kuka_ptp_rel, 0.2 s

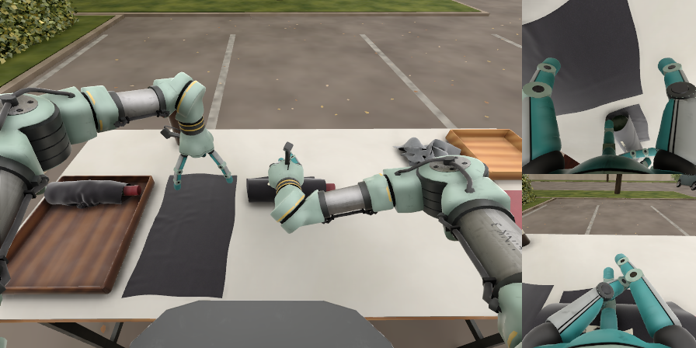R joints 76 21 -111 103 21 -100 -99, 648 -61 924, 98 2 -21, -9 -87 -48, 31, tips 0 34 129, 13 12 156, -17 9 156. L joints 93 23 -105 69 -110 93 27, 610 167 900, 0 0 -100, 98 18 0, 142, tips 0 82 146, 71 -41 147, -71 -41 147. Torso joints 360. Base. Head 0 45. Camera 109 1 1396, 70 0 -71, 0 -100 0

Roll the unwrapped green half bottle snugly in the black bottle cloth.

R: PTP_REL {A1 -2.23, A2 0.72, A3 1.30, A4 3.98, A5 0.64, A6 -5.43, A7 0.83}
R: GRIP(29.9)
L: PTP_REL {A1 -0.02, A2 -0.03, A3 0.00, A4 -0.09, A5 0.02, A6 0.00, A7 -0.06}
